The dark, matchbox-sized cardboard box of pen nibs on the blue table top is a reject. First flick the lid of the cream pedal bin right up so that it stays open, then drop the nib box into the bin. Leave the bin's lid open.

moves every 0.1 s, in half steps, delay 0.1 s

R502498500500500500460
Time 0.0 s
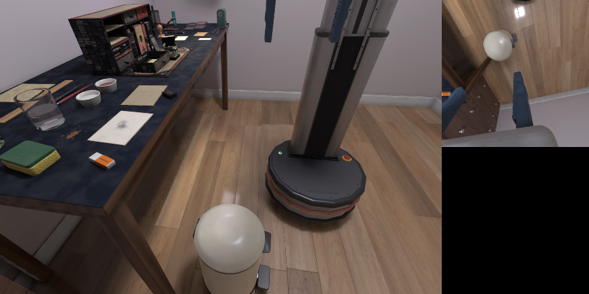C540 R546522346500600500599500483096e571487406

R491502510500496500460
R476506525502488499460
R453512542504478499500
R431518558504470499500
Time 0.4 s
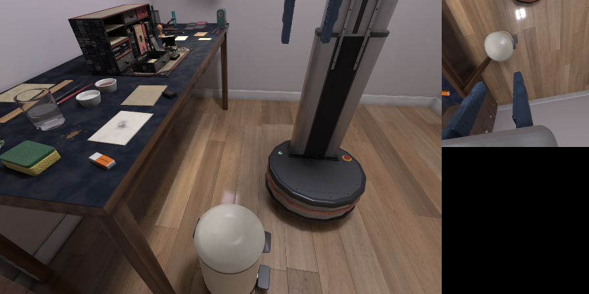C540 R540523351501600502600499492055e565488410

R420520569505466497500
R419520571505464497500
R419518571507464497500
R419516571507464497500
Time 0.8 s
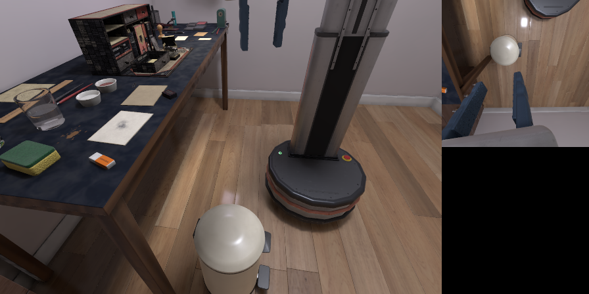C540 R522528366502600507598496519055e547488424

R417512573506468499500
R415508572509470504500
R415506574512474509500
R414504576515476514500
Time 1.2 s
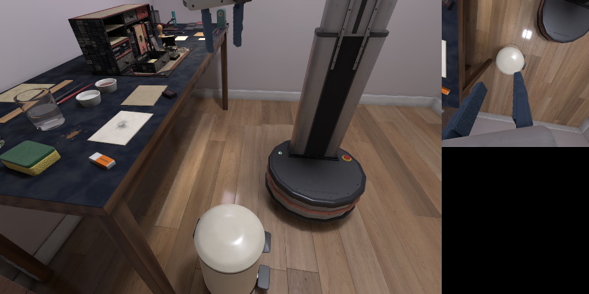C540 R503531382498599514591496541055e533480436

R412500576517476516500
R413498574517478516500
R413498574517480516500
R413496574517478516500
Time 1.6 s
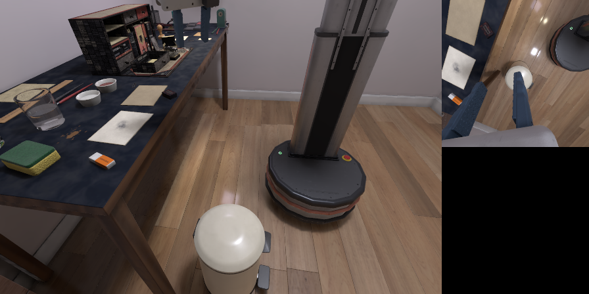C540 R483531399484595525583499556055e526473444

R415496574517478516500
R417496573517480516500
R426496563513482515500
R441496550511484513500
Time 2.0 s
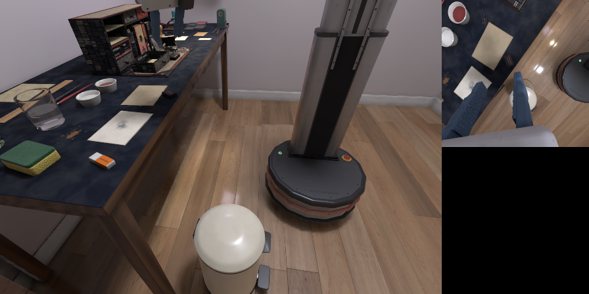C540 R464530414470590532573500568055e521466450

R459496535508488508500
R476498523505494505500
R489498512
hold
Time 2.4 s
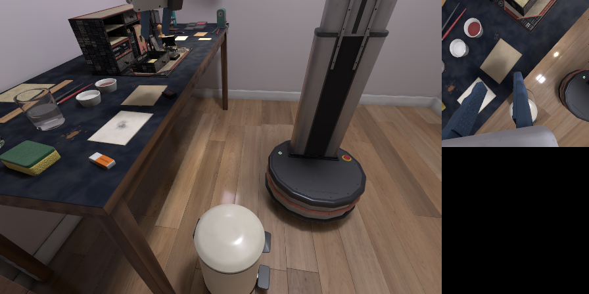C540 R458530420464587534569500572055e521464451

hold
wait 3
R506498499
hold
hold
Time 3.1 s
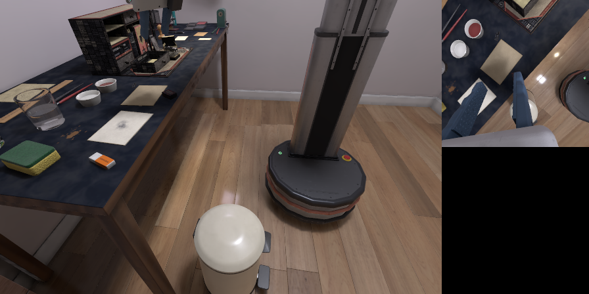C540 R458530420464587534569500572055e521464452

R504498501
R504502501
R502512500e500516498
R502526500e500530500
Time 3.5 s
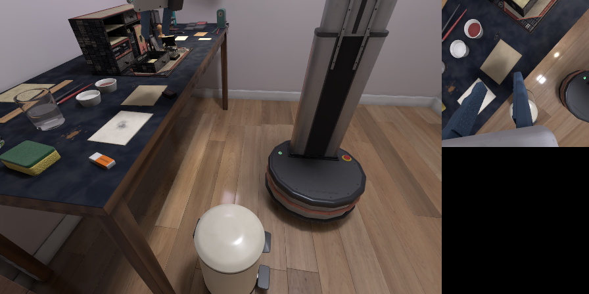C540 R458531420464587534569500572055e521465452

R502538500e502542499
R502548499e508554494
R502550499e508558494
R502546500e505552497
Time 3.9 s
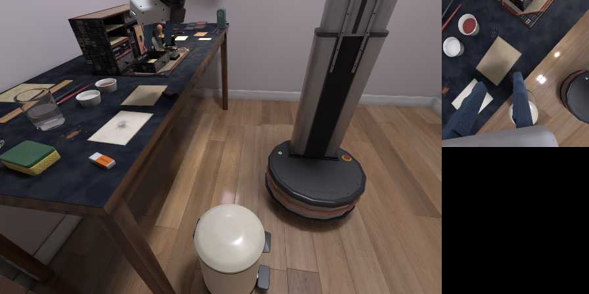C540 R458540420464587534569500572055e522476451

R502540500e502544499
R504534501e500538502
R504534501e500538502
R502536500e500540500
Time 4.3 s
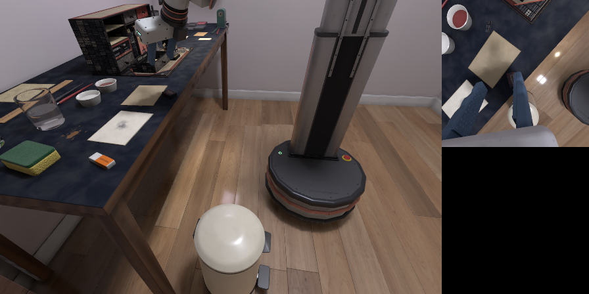C540 R458549420464587534569500572055e522485451

R502538499e500544498
R502540499e502544499
R502540500e500542498
R502536500e500540500
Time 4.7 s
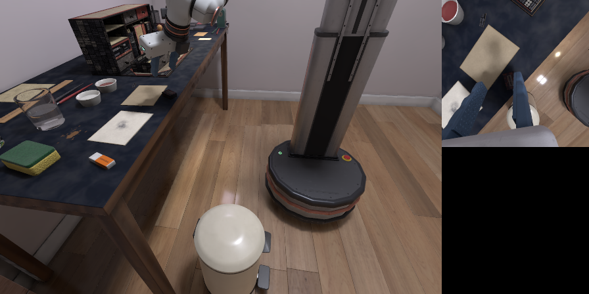C540 R458558420464587534569500572055e522494451

R502528500e495532503
R502516500e493518504
hold
hold
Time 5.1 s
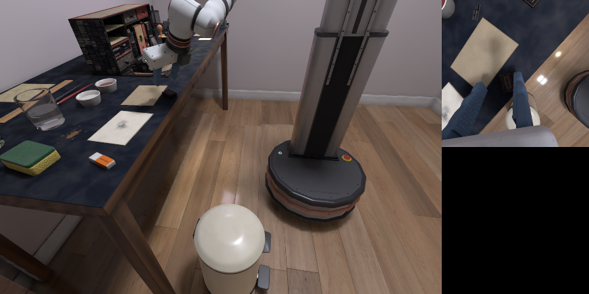C540 R458564420464587534569500572055e520498452

hold
hold
hold
R499514496500498502488
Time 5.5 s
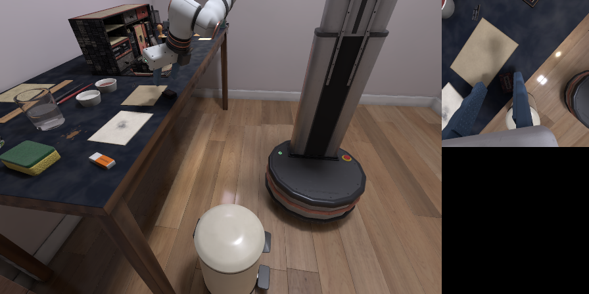C540 R458564420464587534569500572055e520498452

R498526489
R500532490502498500500
R501532494
R502528499
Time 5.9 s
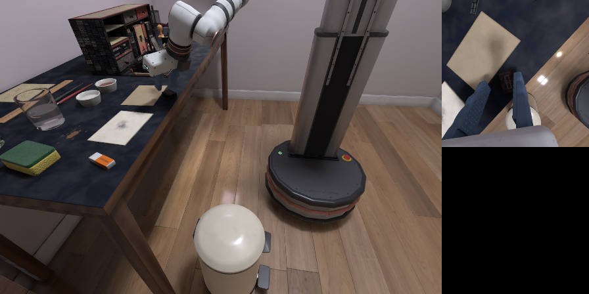C540 R457570418464587534568500573043e525506445

R502524500
R502514500
hold
hold
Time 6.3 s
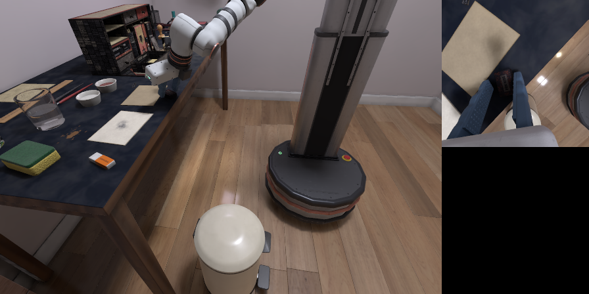C540 R457574418463586534568500573043e527509443

R502498500500500500483
hold
hold
hold
